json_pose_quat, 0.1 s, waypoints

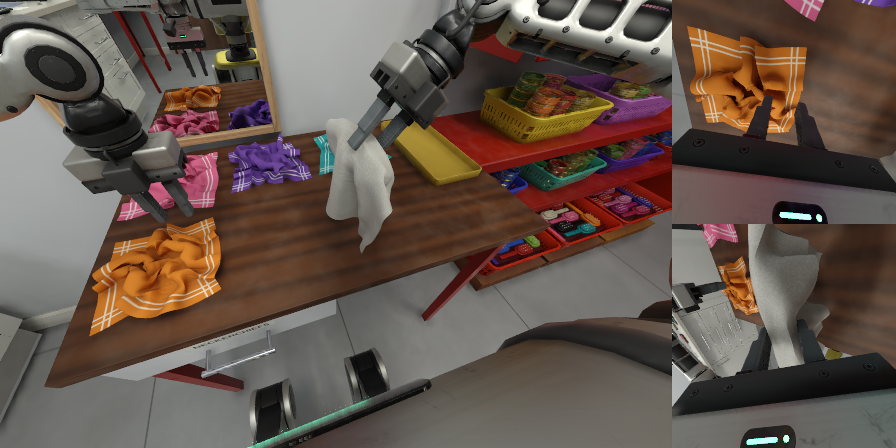R 408 -163 906, -2 64 -77, 12 -76 -64, 35. L 438 160 827, 0 0 -100, 2 -100 0, 31. Base. Head -17 50. Camera 113 -23 1100, 61 -19 -77, -30 -96 0
{"right": {"position": [0.408, -0.163, 0.906], "rotation": [0.340, -0.939, -0.057, -0.012], "gripper": 0.035}, "left": {"position": [0.438, 0.160, 0.827], "rotation": [0.000, 1.000, 0.012, 0.000], "gripper": 0.031}, "base": [0.000, 0.000, 0.000], "head": [-0.300, 0.876]}

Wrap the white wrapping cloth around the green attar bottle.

{"right": {"position": [0.406, -0.167, 0.909], "rotation": [0.374, -0.927, -0.021, 0.001], "gripper": 0.029}, "left": {"rotation": [0.000, 1.000, 0.012, 0.002]}}
